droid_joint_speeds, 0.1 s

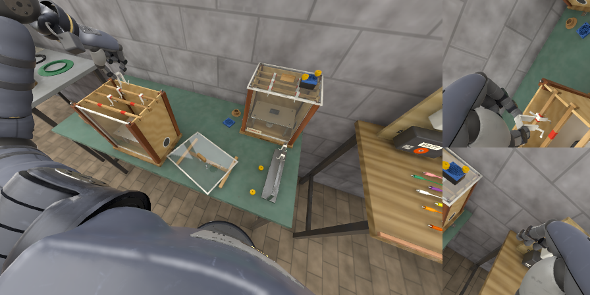R joints -7 125 28 102 111 -65 29, 496 -355 1274, 0 0 -100, 100 0 0, 96, tips 15 -12 123, 21 106 124, 4 106 125, -13 107 122, -28 104 102. L joints 11 72 32 119 73 -101 -5, 413 481 1167, 7 29 -95, -97 26 1, 5, tips 16 -33 124, 15 -61 125, 7 -45 63, -10 -43 56, -22 -42 51. Torso joints 719. Base. Head 21 56. Camera 116 25 1418, 52 20 -83, 36 -93 0

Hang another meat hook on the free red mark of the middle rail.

[0.00, 0.00, 0.00, -0.01, 0.01, -0.01, -0.01, 0.00, 0.000, 0.000, 0.000, 0.000, 0.000, 0.000, 0.000, 0.000, 0.000, 0.000, 0.000, 0.000, 0.000, 0.000, 0.000, -0.26, -0.27, -0.12, -0.25, -0.68, 0.28, 0.04, 1.00, 0.000, 0.000, 0.000, 0.000, 0.000, 0.000, 0.000, 0.000, 0.000, 0.000, 0.000, 0.000, 0.000, 0.000, 0.000, -0.004, 0.000, 0.000, 0.00, 0.00, 0.00]
